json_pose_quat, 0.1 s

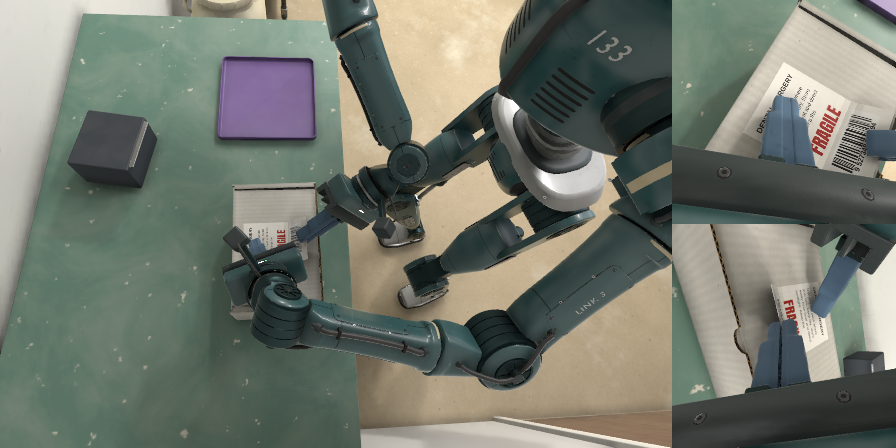R 481 88 106, 81 17 -56, 58 -12 81, 0. L 566 86 101, 7 -69 -72, -99 -11 1, 0. Base. Camera 544 308 744, -17 -33 -93, -96 28 8
{"right": {"position": [0.481, 0.088, 0.106], "rotation": [0.251, 0.634, 0.612, 0.399], "gripper": 0.000}, "left": {"position": [0.566, 0.086, 0.101], "rotation": [0.253, 0.693, -0.616, 0.277], "gripper": 0.000}, "base": [0.000, 0.000, 0.000]}

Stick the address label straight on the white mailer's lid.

{"right": {"rotation": [0.249, 0.635, 0.611, 0.403]}, "left": {"position": [0.566, 0.086, 0.097], "rotation": [0.254, 0.693, -0.616, 0.274]}}
